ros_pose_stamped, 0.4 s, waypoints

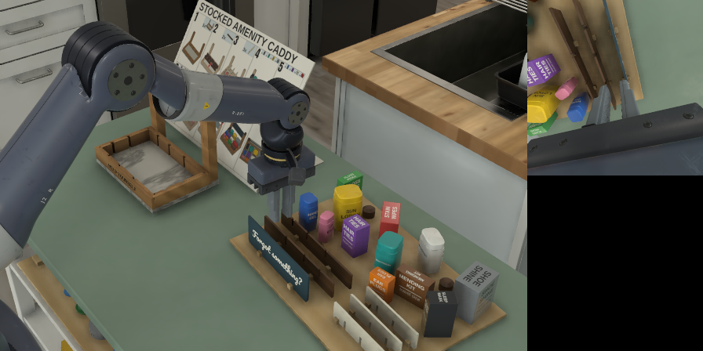R 644 1 128, 0 0 -100, -99 11 0, 17. Base. Camera -34 -794 963, 51 63 -59, 78 -62 0
pose: {position: {x: 0.6435, y: 0.0014, z: 0.1284}, orientation: {x: -0.668, y: 0.744, z: 0.000, w: 0.000}}
gripper: {position: 0.0167}
base: {forward: 0.0000, left: 0.0000, turn_left: 0.000}

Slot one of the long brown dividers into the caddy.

pose: {position: {x: 0.6701, y: 0.0011, z: 0.1149}, orientation: {x: -0.668, y: 0.744, z: 0.001, w: 0.000}}
base: {forward: 0.0001, left: 0.0000, turn_left: 0.000}
